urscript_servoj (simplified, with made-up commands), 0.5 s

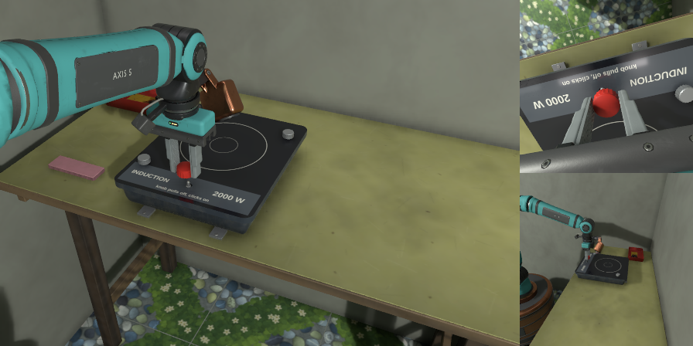R joints -25 1 104 0 75 3, 607 254 100, 0 0 -100, -37 93 0, 33. Base. Camera 175 -365 639, 57 56 -59, 71 -70 1
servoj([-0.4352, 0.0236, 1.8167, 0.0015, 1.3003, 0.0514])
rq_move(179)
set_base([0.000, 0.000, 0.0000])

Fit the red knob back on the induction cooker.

servoj([-0.4290, 0.0227, 1.8338, 0.0013, 1.2852, 0.0277])
rq_move(201)
set_base([0.000, 0.000, -0.0003])
